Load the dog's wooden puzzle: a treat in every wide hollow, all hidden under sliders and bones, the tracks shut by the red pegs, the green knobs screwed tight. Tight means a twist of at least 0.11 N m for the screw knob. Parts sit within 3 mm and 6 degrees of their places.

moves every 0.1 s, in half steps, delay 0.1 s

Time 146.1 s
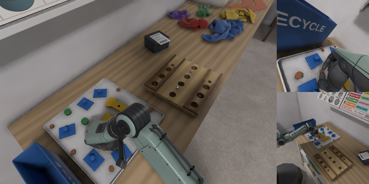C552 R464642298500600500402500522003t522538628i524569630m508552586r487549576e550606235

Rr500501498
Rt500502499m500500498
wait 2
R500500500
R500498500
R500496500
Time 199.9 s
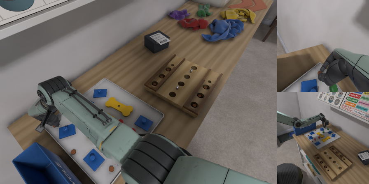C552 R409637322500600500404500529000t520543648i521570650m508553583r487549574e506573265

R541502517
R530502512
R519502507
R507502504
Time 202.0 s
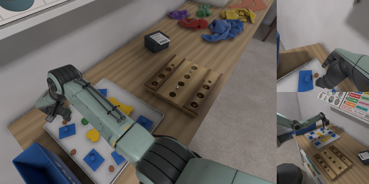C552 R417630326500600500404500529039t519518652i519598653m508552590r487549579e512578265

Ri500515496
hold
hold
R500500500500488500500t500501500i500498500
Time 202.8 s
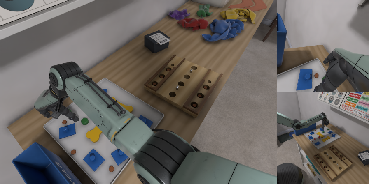C552 R417630325500600500401500514072t520492648i520614652m508552590r487549579e511575268

R499496504499486502500t500511500i500495499
R499498502500494500500t500511500i500493500
Rt500509498i500491496
Rt500510492i500489490
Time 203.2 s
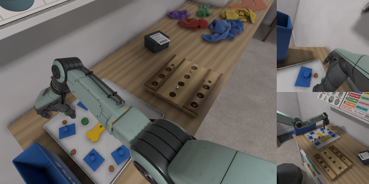C552 R417629326500600500400500501055t520505649i520607650m508552590r487549579e510571271

R500498500t501511485i501490485
Rt502511482i502491484
Rt502508487i502491490
Rt501508493i502490495
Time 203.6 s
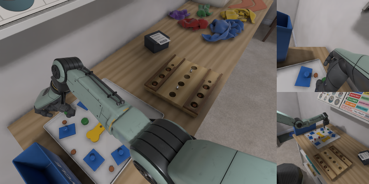C552 R417629326500600500400500502033t521520635i521592635m508552590r487549579e510571271

Rt500509498i501490499
Rt500509500i501495500
Rt500506500i500495500
Rt500501500
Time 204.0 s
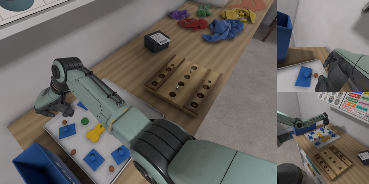C552 R417629326500600500400500502017t522530629i523581631m508552590r487549579e510571271

R500502500
R500514500t500501500i500499500
R498530499t500499500i500499500
R498544499t500501499i500498499m500500498r500500498
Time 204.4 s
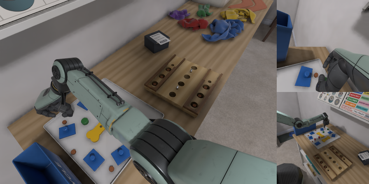C552 R417630326500600500400500502014t522532629i523578631m508552589r487549579e509571272

R501552498t500502500i500500499m500500501r500500501
R501544498t500502500i500499500m500500499r499500500
R500528500i500499500m500500498r500500498
R500512500502498501500i500501500m500500501r500500501
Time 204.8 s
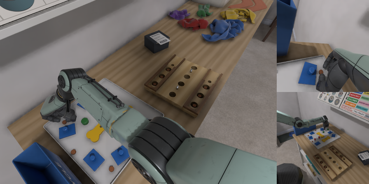C552 R417640326500600499400500502012t522534629i523578630m508552589r487548579e509570272

Ri500501500m500500501r500500501
Rm500500502r500500502
hold
Rt500501500i500499500
Rt500504500i500496500
Rt500505500i500495500
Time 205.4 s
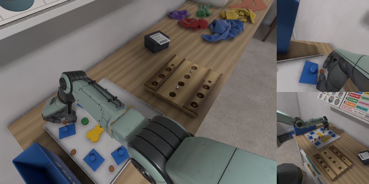C552 R417642326500600500400500501012t522534629i523578630m508552589r486548580e508570272

hold
Ri501495500
Ri501495500
Rt500501500
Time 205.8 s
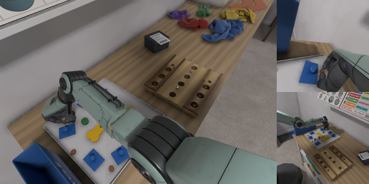C552 R417642326500600500400500501004t522539629i524573630m508552589r486548580e508570272

Rt500498500i500500499
Rt501500499i500499499m500500498r500500498
Rm500500496r500500496
Rt500502499i500497499
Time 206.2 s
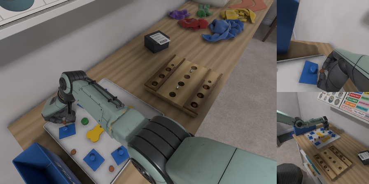C552 R417642326500600500400500501004t522538629i524571630m508552589r486549580e508570272

Ri500498500m500500496r500500497
Rr500501497
Rm500500498
Rt500502500i500498500
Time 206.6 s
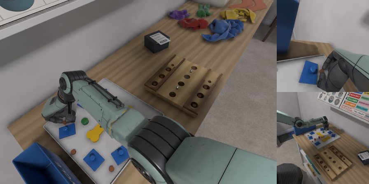C552 R417642326500600500400500501003t522538628i524570630m508552584r486549575e508570272

hold
Rm500500499
R500500500
R500498500
R500492500
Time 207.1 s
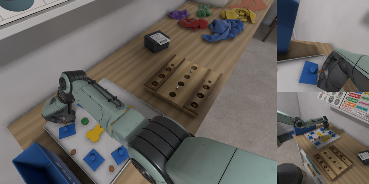C552 R417642326500600500400500501003t522539629i524569631m508552583r486550574e508570272

R500482500
R500468500
R510446503
R525426509
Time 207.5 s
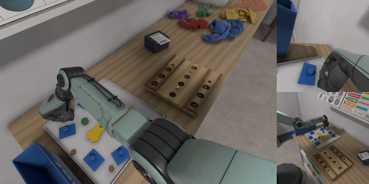C552 R417636326500600500400500501003t522539629i524569631m508552583r486550574e509571272

R552430514498502499500
R577448521498506499500
R593470525498508499500
R600484529499508498500
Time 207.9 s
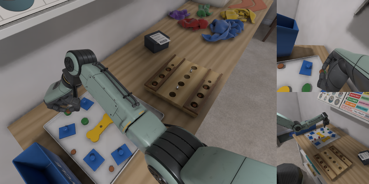C552 R430623329499600501400499504003t522539629i524569631m508552583r486550574e516578270

R601494527499508498500
R601500527499508498500
R602502527499510498500
R602500529498510499500t501503499i501497499
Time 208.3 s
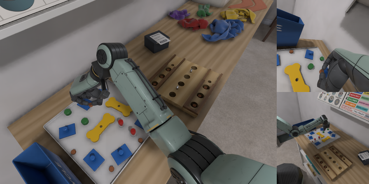C552 R452621335500600500401499511003t522539629i524569631m508552583r486550574e529586269

R600500529498508499500
R601502527499508498500
R601502527499510498500
R602500527501510498500
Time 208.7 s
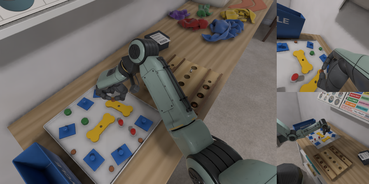C552 R474621341499600500402499518003t523539629i525569631m508552583r486550574e540591268

R602502527501510498500
R602502529499510498500
R601502527499508498500
R601500527500508500500
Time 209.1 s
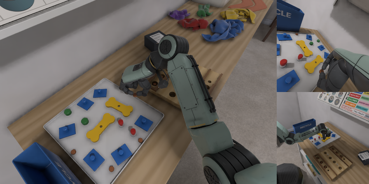C552 R496622347500600500403500525003t523539629i525569631m508552583r486550574e550594267

R601500527500510500500
R601502527499510498500
R599508526499508498500
R594512527501508498500
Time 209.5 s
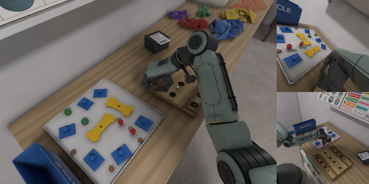C552 R518622352500600500405500532003t523539629i525569631m508552583r486550574e559595268

R581516523501506498500
R566522517501504498500
R543522511
R521520506
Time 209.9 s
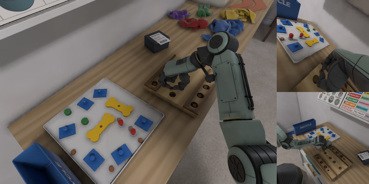C552 R535626357500600500406500535003t523539629i525569631m508552583r486550574e566595269

R508512502
hold
hold
hold
hold
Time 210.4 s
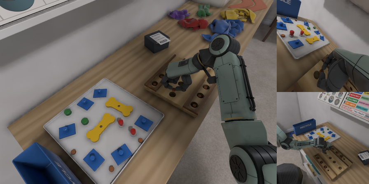C552 R537628357500600500406500535003t523539629i525569631m508552583r486550574e567595269

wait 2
R500514500
R500528500499502502500
R498534499
R500532500
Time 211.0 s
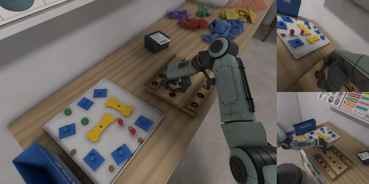C552 R537631357500600500407500536003t523539629i525569631m508552583r486550574e567595268

R500526500500500500500
R500516500
hold
hold
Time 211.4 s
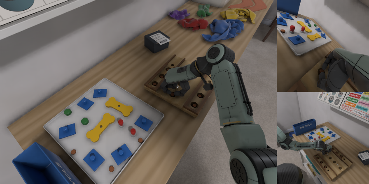C552 R537637357499600499407500536003t523539629i525569631m508552583r486550574e567596267

hold
Rt500501500i500499499
Rt501500500i500499500
Rt500499500i500501500
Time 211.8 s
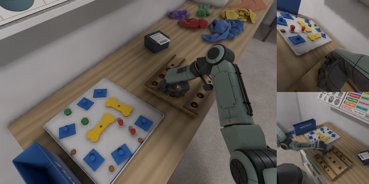C552 R537637357500600500407500536003t523539629i525569631m508552583r486550574e567596267

hold
Rt500498500i500502500
Rt500496500i499506500m500500503r500499503
Rt500495500i499508500m500500505r500499504
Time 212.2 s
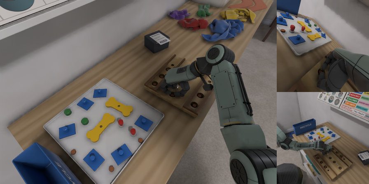C552 R537637357500600500407500536004t523538629i525570631m508552583r486550574e567596267

Rm500500505r500499505
Rt499499500m500500504
Rt499501500r500500502
hold
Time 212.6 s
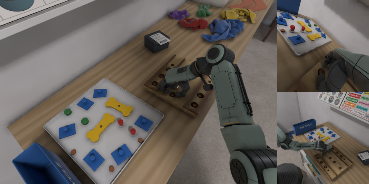C552 R537637357500600500407500536012t523533629i524578631m508552588r487548579e567596267

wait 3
R500494500
R500484500
R500470500
R500454500
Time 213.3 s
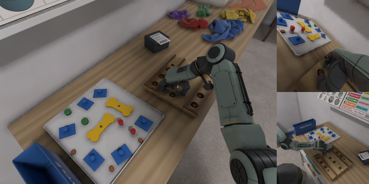C552 R537635357500600500407500536011t522534629i524578631m508552589r486548579e567596267

R500450500
R500462500
R500480500
R500492500
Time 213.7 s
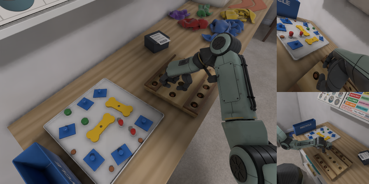C552 R537626357500600500407500536011t522534629i524578631m508552589r486548579e567595269

hold
hold
Rt500499501i499502502
Rt501493509i497511512
Rt501477519i496528519
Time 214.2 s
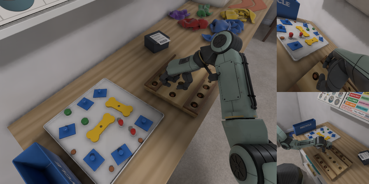C552 R537625357499600500407500536012t522534629i523579632m508552589r486548579e567595269

Rt500466519i497538515
Rt498464510i499533505
Rt498475501i500516499
Rt497488498i500507498
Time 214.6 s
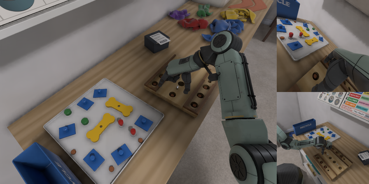C552 R537625357500600500407500536070t522497649i519621650m508552589r486548579e567595269

Rt498493498i500503499
hold
hold
R493484496t500508501i500491501
